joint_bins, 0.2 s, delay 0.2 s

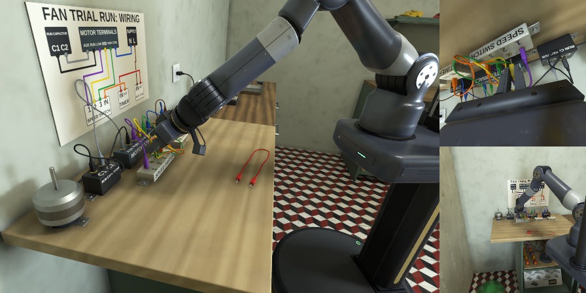R joints -11 66 63 -63 30 91, 745 33 75, 60 -34 -73, 50 87 0, 10. Torso joints 542. Base. Camera 649 649 388, -12 -89 -44, -99 10 6

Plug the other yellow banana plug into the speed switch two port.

125 127 132 123 129 136 1 128 128 128 128
